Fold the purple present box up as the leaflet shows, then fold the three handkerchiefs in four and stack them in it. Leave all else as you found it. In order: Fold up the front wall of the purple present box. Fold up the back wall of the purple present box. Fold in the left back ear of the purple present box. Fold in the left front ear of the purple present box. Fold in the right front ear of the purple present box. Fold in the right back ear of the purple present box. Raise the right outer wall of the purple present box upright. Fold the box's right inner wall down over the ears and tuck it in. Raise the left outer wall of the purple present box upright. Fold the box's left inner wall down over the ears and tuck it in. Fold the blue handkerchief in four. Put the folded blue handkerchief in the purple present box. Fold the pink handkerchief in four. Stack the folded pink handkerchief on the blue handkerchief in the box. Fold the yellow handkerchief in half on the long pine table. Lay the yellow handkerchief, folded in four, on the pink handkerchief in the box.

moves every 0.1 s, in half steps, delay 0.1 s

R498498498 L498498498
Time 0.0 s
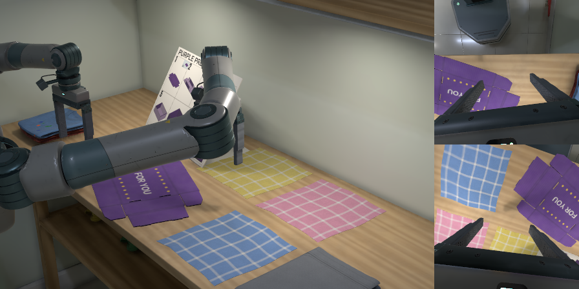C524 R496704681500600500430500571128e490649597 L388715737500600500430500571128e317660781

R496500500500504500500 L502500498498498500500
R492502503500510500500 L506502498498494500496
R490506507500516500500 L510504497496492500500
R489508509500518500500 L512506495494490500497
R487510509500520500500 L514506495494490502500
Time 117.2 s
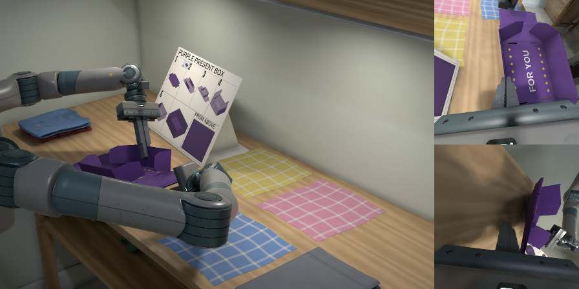C524 R458736687448552568469414541000e487681559 L441728734517575436420473446002e343683773

R498494500 L500506496508500505500
L500508496508500505500
R498492500498500498500 L502510496511500507500
L502512496513500507500
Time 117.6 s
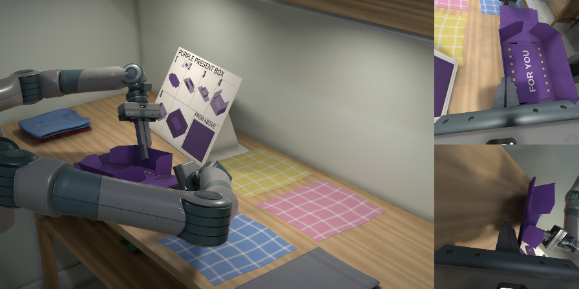C524 R458736687448552568468415542000e487681559 L441729734515578439421473445002e345681772

R498492500 L502512496513500509500
R498492498498500498500 L500512496515500509500
L500510496513500509500
R498492500498500498500 L500510496513500509500
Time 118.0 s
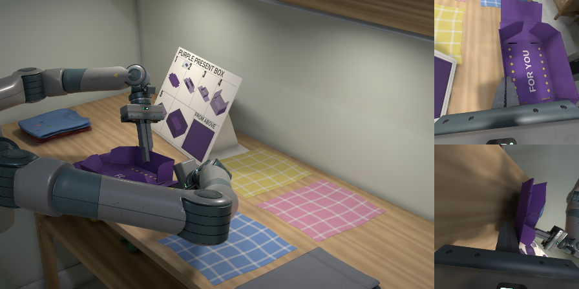C524 R458735687449553567468415543000e488680559 L442731733511583445422473443002e348679771

R498492500 L500512496513500509500
L500510498513500509500
L500508498511500507500
R498494500 L500506498508500505500
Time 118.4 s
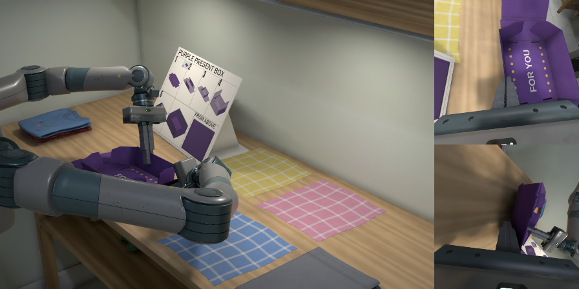C524 R458734687449554567467416543000e488679559 L442733732507586449423472442002e351677770

L498504498
hold
hold
L496502500504500502500
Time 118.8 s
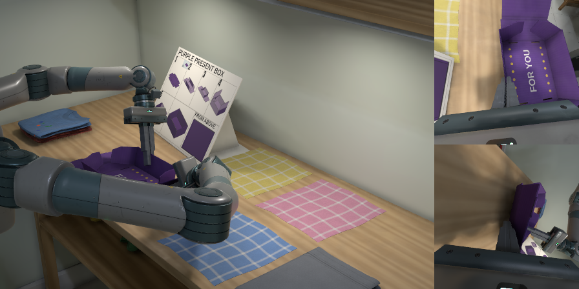C524 R458734687449554567467416543000e488679559 L442733732506587451424472442002e353677769

hold
R496496500
R494494502
R494490504500500498500
R492486507498500498500
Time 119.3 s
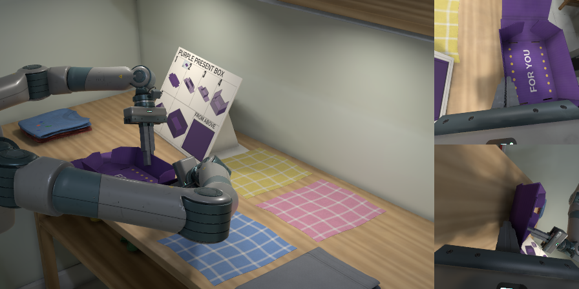C524 R458734687449554567467416543000e488679559 L442734732506587451424472442002e353677769

R491484509496500496500e507478520
R487484511496500496500e507480520 Le510496495
R485484511496500496500
R483484511496500496500 L498502500504498498500
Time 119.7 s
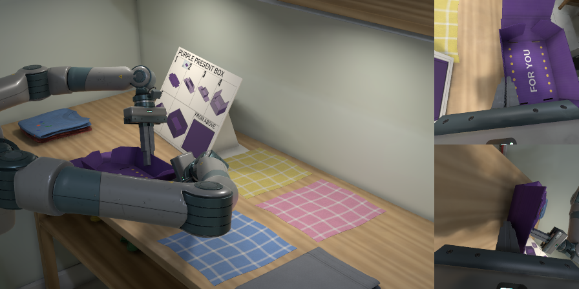C524 R457732689450557565466418545000e488676561 L442734732505587451423472442002e353677769

R483486509496500496500 L498502498506498496500
R481486509494500494500 L498500498508498493500
R479486509494500494500 L496500498509498491500
R479488509494498494500 L496502498511498489500
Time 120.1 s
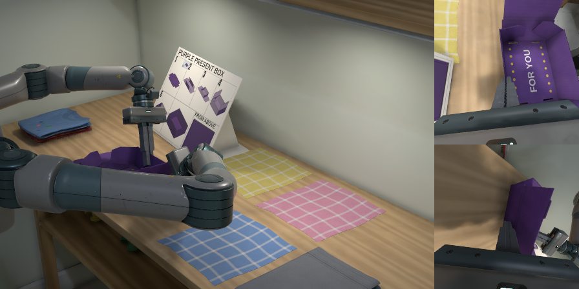C524 R455730690451559564464420548000e489674563 L442733732507587452423474442002e352676769

R478490507494498494500 L496502498515498487500
R478490505 L496502498515496487500
R480492503496500496500 L496500498515496485500
R482494503496500496500 L496500498513498485500
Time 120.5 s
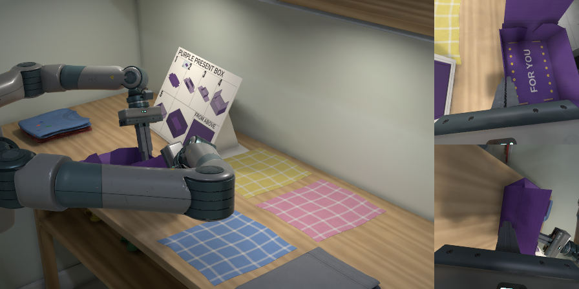C524 R452729692453564561461423551000e490670567 L442734732514590458421484440002e348675771

R486496503496500496500 L496500498513498485500
R488496501 L496500498511498487500
L496500498509498487500
R492498499 L498500498507498489500
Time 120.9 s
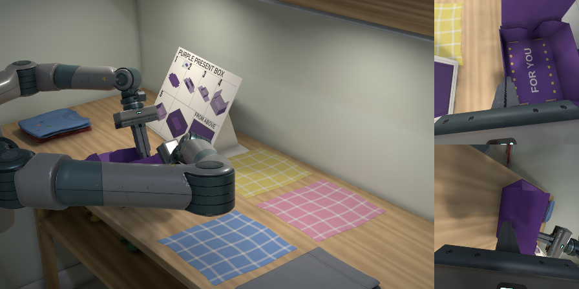C524 R450728692455566560460425552000e490668568 L441734731520591464420494440002e344674773

hold
hold
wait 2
R490490499500502500500
R486482497
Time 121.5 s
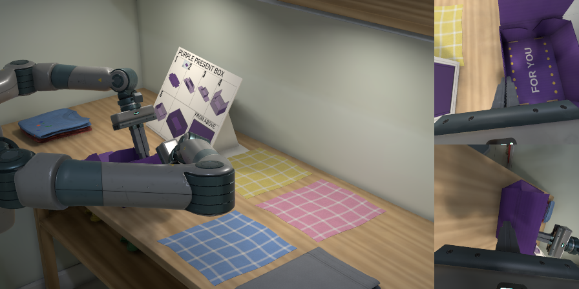C524 R450728692455566560460425552000e490668568 L441734731523591466420498440002e342674774

R486468495
R488460497500502500500
R490454497e498476500 L498500500
R490454497
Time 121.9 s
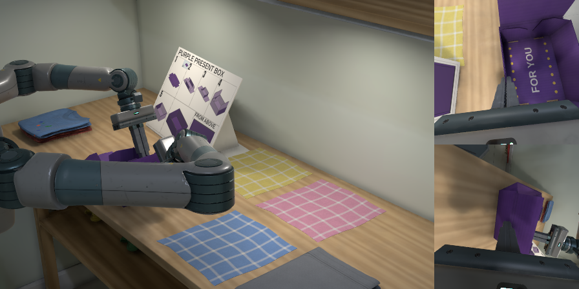C524 R448725691455566561461425553000e490666567 L441733731524591465420498440002e342674774

R492460499 L498500500502498500500
R490468499500500500510
R490480503
R488492505500500500509
